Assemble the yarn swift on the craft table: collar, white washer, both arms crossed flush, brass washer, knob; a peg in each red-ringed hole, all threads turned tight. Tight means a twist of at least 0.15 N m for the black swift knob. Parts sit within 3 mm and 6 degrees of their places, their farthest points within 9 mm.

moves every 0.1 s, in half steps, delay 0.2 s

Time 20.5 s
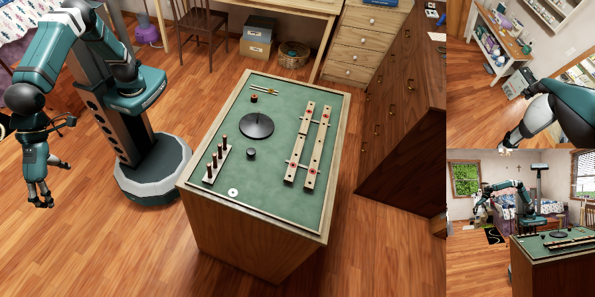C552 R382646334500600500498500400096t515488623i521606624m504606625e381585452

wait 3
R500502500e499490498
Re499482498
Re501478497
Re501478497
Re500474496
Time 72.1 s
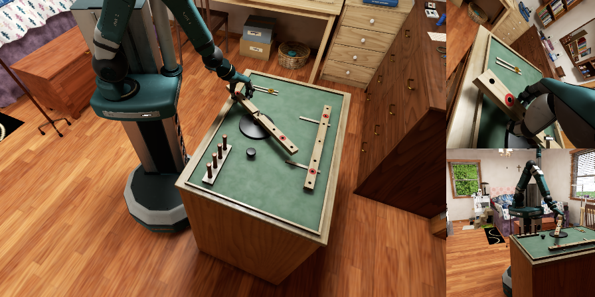C552 R514671453509597478589502545038t515520624i524574626m506574626e440543442

hold
R501484502
R503466501t500497500i500502500m500503500
R507448496
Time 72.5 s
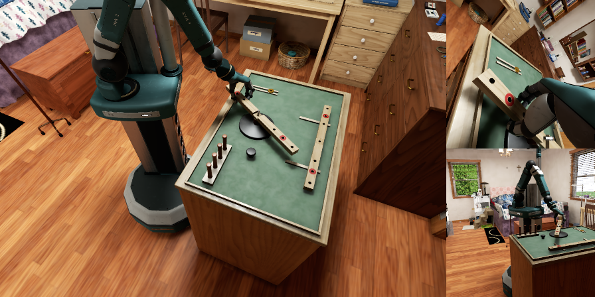C552 R514671453510597478589501545038t515520624i524574626m506574626e440543441

R516442487500504500500
R539450471503512501500
R559464454505522502500
R579480439510528502500
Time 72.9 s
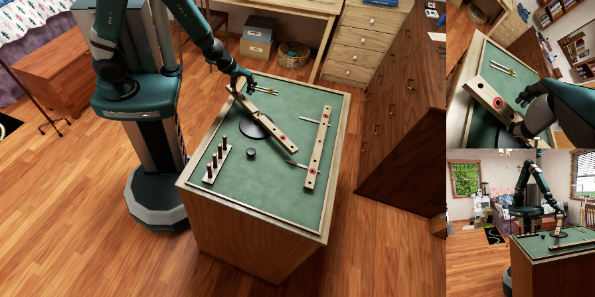C552 R516662452510597478590501545043t515518624i524576626m506576626e433540440

R586492431513532503500
R588502427514536502500
R588508425516536501500
R588514425515536499500
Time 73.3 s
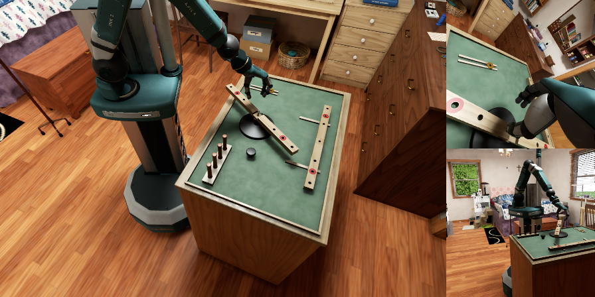C552 R532657440503599484597501524044t515517624i524576626m506577626e441544436

R588516425515536499500
R588520425517536498500
R587522428517534498500
R587524428515532499500
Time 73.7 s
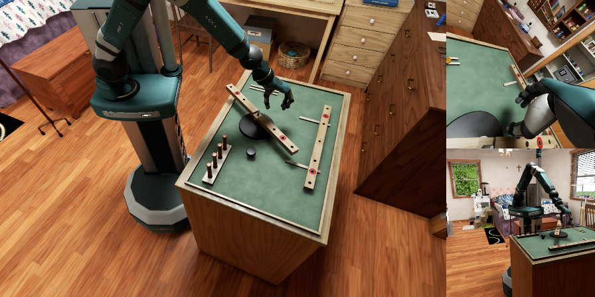C552 R550660425500600495600500498044t515517624i524576626m506577626e454553430

R585526429514530497500
R585530429514528497500
R581532431512526496500
R577534435507520496500
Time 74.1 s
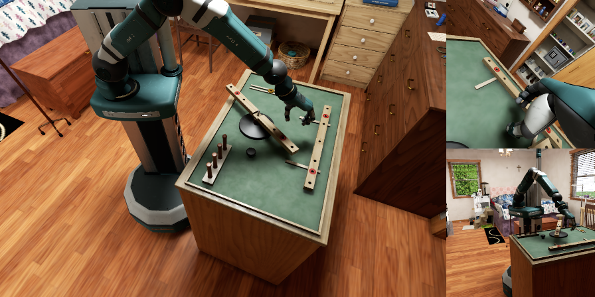C552 R566664413500600505598501478044t515517624i524576626m506577626e464563425

R568534445505514497500
R549532459
R529528474501504497500
R514516488
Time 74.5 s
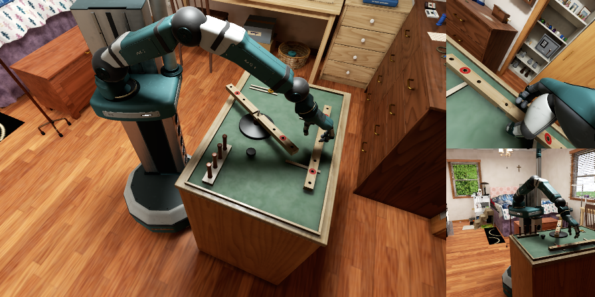C552 R582671400502599512593502464044t515517624i524576626m506577626e474581419

hold
hold
hold
hold
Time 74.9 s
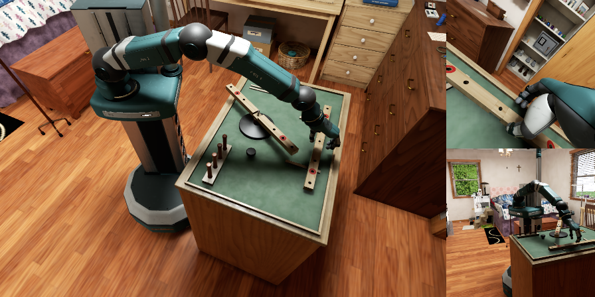C552 R586675397503599512592502462044t515517624i524576626m506577626e477588417

hold
hold
R501500502
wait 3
R500510500
R500522500
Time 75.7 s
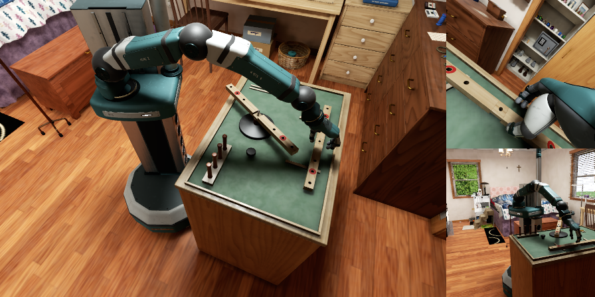C552 R586675397503599512592501462044t515517624i524576626m506577626e477588417

R500530500
R498532501
R498526501
R500520500
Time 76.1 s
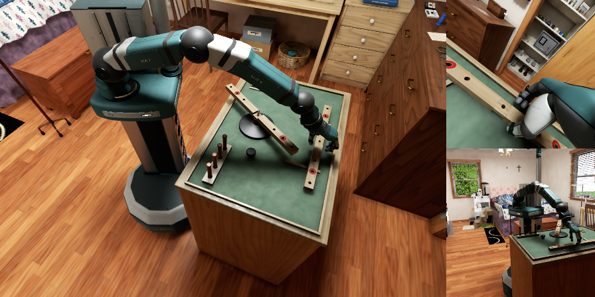C552 R586679397503599512592501462044t515517624i524576626m506577626e478591417

R500510500
hold
hold
Rt500506500i500494500m500494500
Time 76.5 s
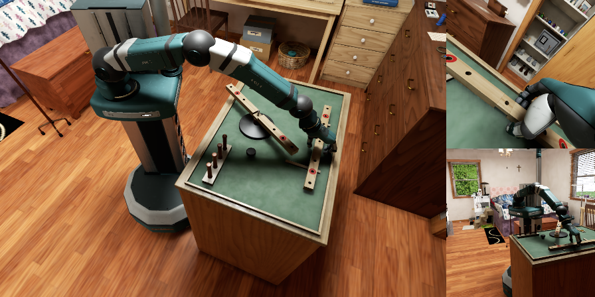C552 R586683397503599512592501462044t515517624i524576626m506577626e479593417

hold
Ri500494500m500494500
Rt500504500i500494500m500494500
Rt500504500i500494500m500494500
Rt500504500i500498500m500494500
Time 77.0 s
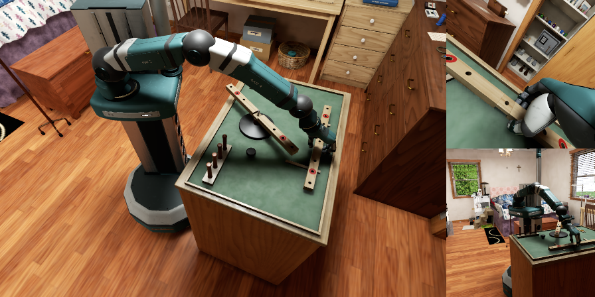C552 R586683397503599512592501462033t515523624i524570626m506571626e479593417

Rt500501499i500498499m500499499
Rt501514496i499492497m500494497
Rt502526492i498486496m500488495
Rt504535487i497482494m500484493
R500496500
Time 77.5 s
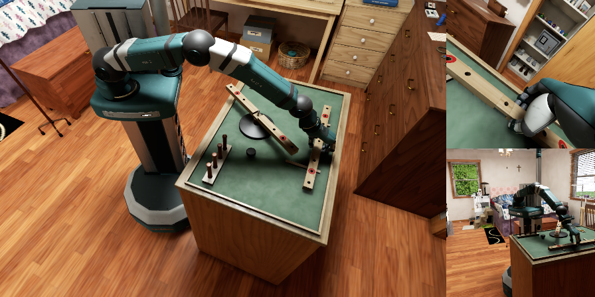C552 R586683397503599512592501462026t515525624i524566625m506566625e479593417

R500486500m499484493
R500474500i498482494
R497460499
R497448499
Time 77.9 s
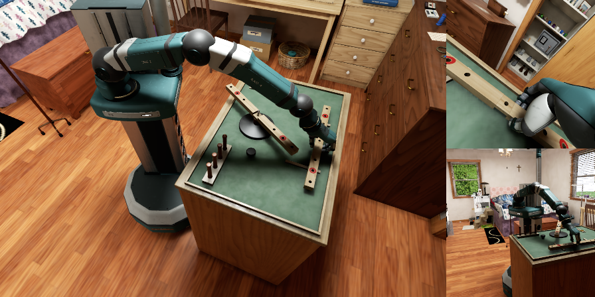C552 R587681397503599512592501462024t515526624i524565625m507565625e478592417

R500428500
R501414502
R499406503
R498410501
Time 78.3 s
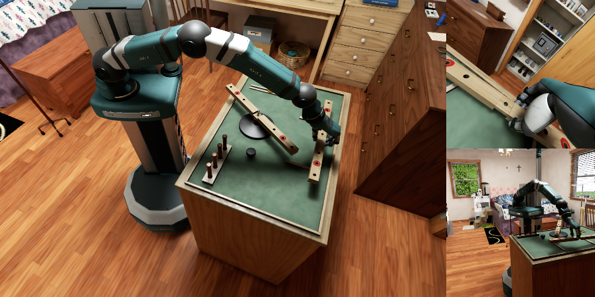C552 R586667397503599512592501462024t515526624i525565625m507565625e476584417

R498428501
R500448500
R501474502
R501488502
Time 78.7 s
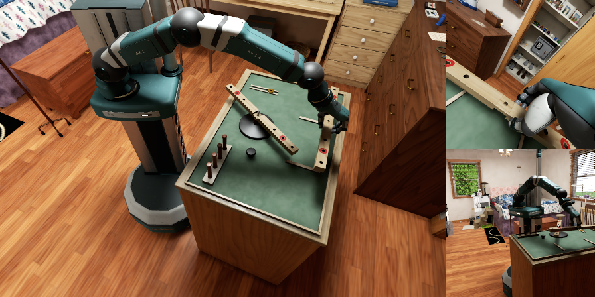C552 R586653397503599512592501462024t515526624i525565625m507565625e473579418

hold
hold
hold
B495500500
B486500500
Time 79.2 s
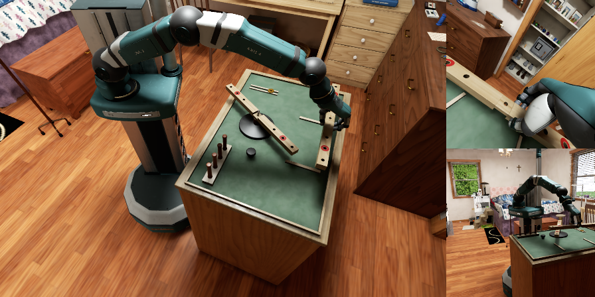C552 R586651397503599512592501462024t515526624i525565625m507565625e473578418

B475500500
B466500500
B457500500
B449500499
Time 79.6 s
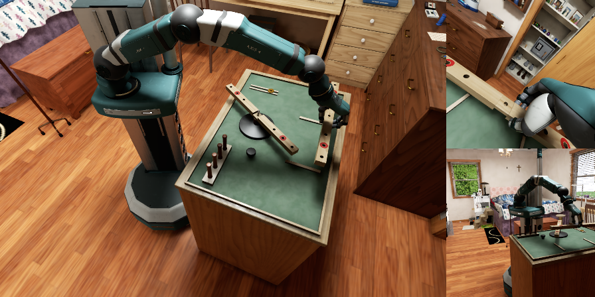C552 R586651402503599512592501462024t515526624i525565625m507565625e473578423

B441500499
R499498503 B435500499
B432500500
B430500500
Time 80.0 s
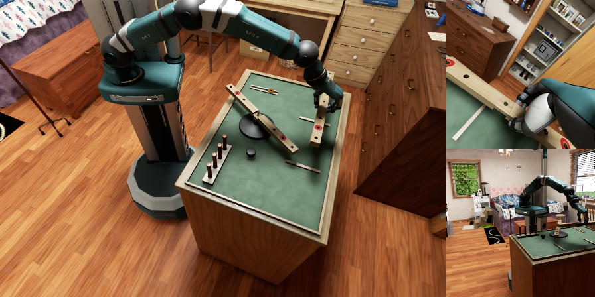C552 R586651422503599512592501462024t515526624i525565625m507565625e473578443

B428500500
B428500499
Rt505534486 B430500499
B434500499
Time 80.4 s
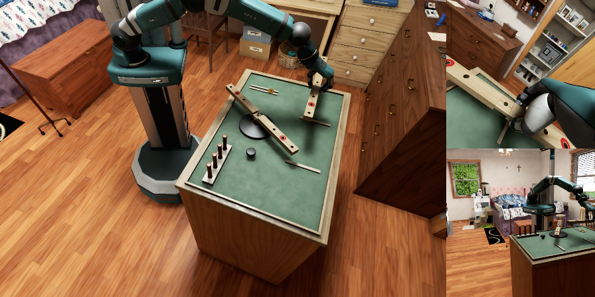C552 R586651451503599512592501462024t515526624i525565625m507565625e473578472

B439500499
B446500500
B452500500
B461500500
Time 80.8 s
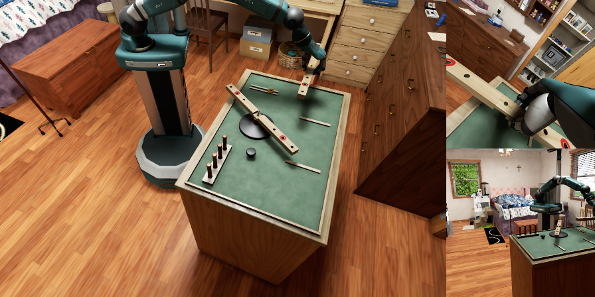C552 R586651482503599512592501462024t516527624i525565625m507565625e473578506

B471500500
B481500500
B491500500
hold
